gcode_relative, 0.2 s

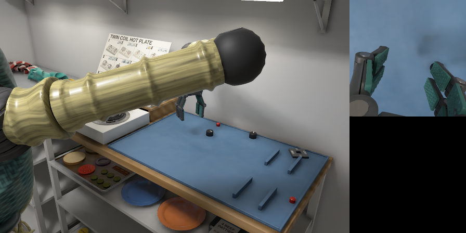R 731 -243 972, 1 1 -100, 88 -48 0, 71. Base. Camera -146 -884 1444, 71 58 -41, 63 -77 0

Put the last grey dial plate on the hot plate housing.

G91 G1 X15.1 Y-44.6 Z-2.7 A0.3 B0.2 C-2.6 S70.7
